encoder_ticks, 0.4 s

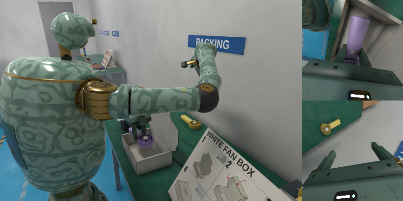R joints 96 46 -63 85 109 -76 84, 671 -217 361, 57 48 -67, 22 70 68, 110. L joints 71 -13 -81 96 113 -137 50, 316 -136 120, 0 0 -100, 97 -22 0, 37. Torso joints 270. Base. Camera -185 -717 605, 66 65 -37, 70 -72 -2
3136,2576,1329,3010,3284,1179,3007,110,2855,1900,1131,3135,3334,491,2622,37,270,0,0,2048

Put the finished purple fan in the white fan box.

3135,2576,1329,3010,3284,1179,3006,110,2731,1911,1123,3088,3166,532,2513,0,270,0,0,2048
